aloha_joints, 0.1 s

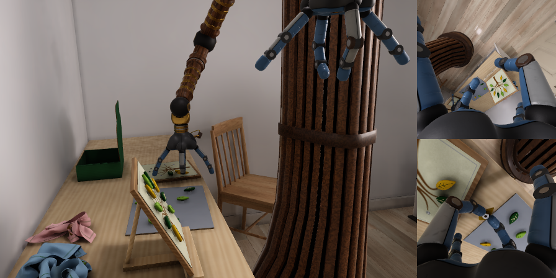R joints 101 51 -147 97 31 -55 -18, 308 -391 55, 0 0 -100, 57 82 0, 13, tips 0 -16 164, 121 0 175, 0 17 164, -121 0 174. L joints 90 71 -99 132 70 -96 -78, 457 416 504, 0 0 -100, 50 87 0, 57, tips 0 38 179, 146 0 157, 0 -39 179, -146 0 158. Torso joints 712. Base. Camera 1084 837 545, -58 -78 -23, -80 60 -3
[1.566, 1.244, -1.728, 2.295, 1.218, -1.673, -1.358, 0.29, 0.000, 0.038, 0.179, 0.146, 0.000, 0.157, 0.000, -0.039, 0.179, -0.146, 0.000, 0.158, 1.769, 0.893, -2.560, 1.691, 0.545, -0.959, -0.313, 0.07, 0.000, -0.016, 0.164, 0.121, 0.000, 0.175, 0.000, 0.017, 0.164, -0.121, 0.000, 0.174, 0.712, 0.000, 0.000, 0.000]

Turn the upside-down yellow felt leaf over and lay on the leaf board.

[1.525, 1.234, -1.735, 2.309, 1.210, -1.677, -1.304, 0.30, 0.000, 0.039, 0.179, 0.146, 0.000, 0.157, 0.000, -0.039, 0.179, -0.146, 0.000, 0.158, 1.738, 0.933, -2.561, 1.743, 0.559, -0.975, -0.268, 0.00, 0.000, -0.011, 0.161, 0.121, 0.000, 0.175, 0.000, 0.010, 0.160, -0.121, 0.000, 0.175, 0.712, 0.000, 0.000, 0.000]
